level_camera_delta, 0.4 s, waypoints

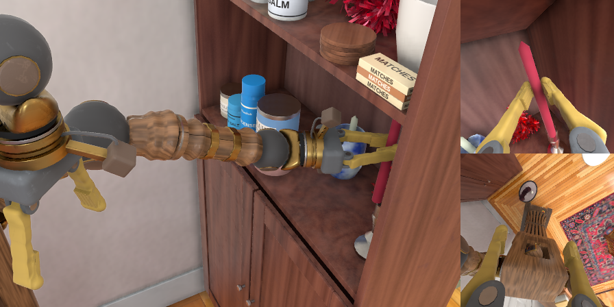R -183 383 342, 0 100 0, -35 0 -94, 100. L 274 491 640, 100 -1 2, 2 0 -100, 14. Camera 1697, 0 62 79, 100 0 0

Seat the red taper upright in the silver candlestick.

R500500500500500500500 L515505501500500500486
